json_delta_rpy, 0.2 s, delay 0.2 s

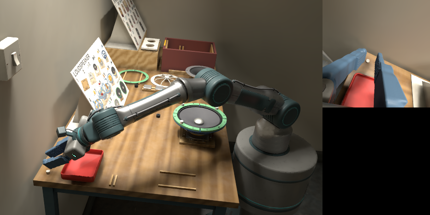R 641 665 73, 75 19 -63, 42 -88 23, 27. Base. Camera -15 1319 762, 35 -80 -49, -90 -44 8

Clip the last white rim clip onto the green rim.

{"arm": {"position": {"x": 0.5, "y": 1.4, "z": -1.1}, "rotation": {"roll": -0.1, "pitch": -0.2, "yaw": 0.4}}}
